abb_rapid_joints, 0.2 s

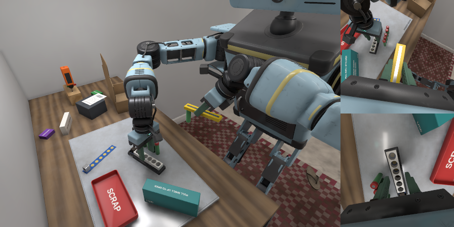R joints 114 32 -103 91 -91 76 -48, 537 -159 70, 1 0 -100, 96 29 1, 42. L joints 121 22 -85 127 -101 63 36, 360 -68 241, 17 -55 -82, -96 -28 -1, 24. Torso joints 424. Base. Camera 736 298 591, -46 -68 -57, -81 58 -3
T_ROB_R: MoveAbsJ [114.3,31.7,-103.0,91.0,-91.0,76.3,-47.6], vmax, fine, tool0;
T_ROB_R: g_MoveTo 42.0;
T_ROB_L: MoveAbsJ [121.2,22.4,-85.4,127.0,-101.2,62.6,36.1], vmax, fine, tool0;
T_ROB_L: g_MoveTo 24.4;
Set_torso [424.3];
Set_base [0.0,0.0,0.0];

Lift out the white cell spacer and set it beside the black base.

T_ROB_R: MoveAbsJ [113.4,31.5,-103.2,90.6,-91.7,75.5,-47.6], vmax, fine, tool0;
T_ROB_L: g_MoveTo 14.5;
Set_base [-0.1,-0.1,0.0];
